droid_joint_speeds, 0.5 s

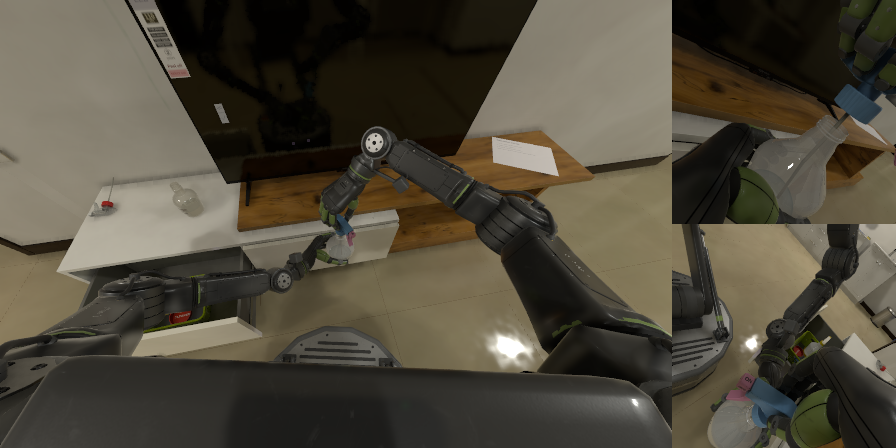R joints 64 17 -68 76 98 -84 -71, 442 4 640, -1 0 -100, -56 83 1, 14, tips 15 31 125, 23 59 125, 4 60 125, -13 60 122, -27 57 109. L joints 34 34 -89 84 96 24 32, 440 -6 492, 12 -93 -34, -99 -13 1, 70, tips 15 -4 125, 21 -90 126, 4 -88 126, -12 -88 122, -27 -90 109. Torso joints 182. Base. Camera 93 3 1139, 57 2 -82, 4 -100 0

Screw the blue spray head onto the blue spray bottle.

[-0.04, -0.01, -0.01, -0.03, -0.01, 0.02, -0.07, 1.00, 0.000, 0.000, 0.000, 0.000, 0.000, 0.000, 0.000, 0.000, 0.000, 0.000, -0.002, 0.000, 0.000, 0.000, 0.000, 0.00, 0.00, 0.00, 0.00, 0.00, 0.00, 0.00, 0.42, 0.000, -0.003, -0.001, 0.000, 0.003, -0.001, 0.000, 0.000, 0.000, 0.000, -0.002, 0.000, 0.000, 0.000, 0.000, 0.000, 0.000, 0.000, 0.000]
